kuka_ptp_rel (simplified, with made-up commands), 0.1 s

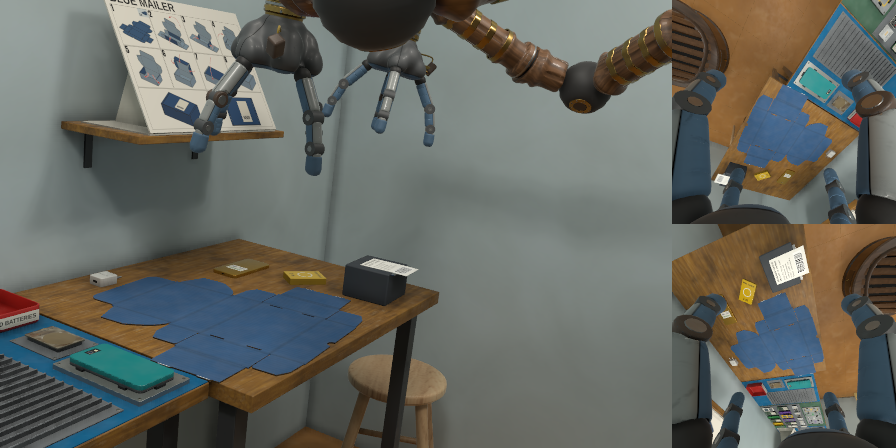R joints 46 60 -66 99 61 -105 -78, 741 -242 1201, 12 13 -98, -47 88 6, 195, tips 0 -110 179, 109 0 179, 0 109 179, -109 0 179. L joints 53 69 -81 109 67 -101 -51, 681 258 1188, 11 1 -99, 22 98 3, 195, tips 0 110 179, 110 0 179, 0 -110 179, -110 0 179. Torso joints 559. Base. Camera 78 1113 1309, 47 -86 -21, -86 -50 11

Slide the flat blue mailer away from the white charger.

R: PTP_REL {A1 0.18, A2 0.81, A3 -1.17, A4 -0.04, A5 0.15, A6 -0.08, A7 1.15}
L: PTP_REL {A1 0.02, A2 -0.06, A3 -0.07, A4 -0.01, A5 -0.08, A6 0.06, A7 -0.02}
SET_torso({t1 0.9})
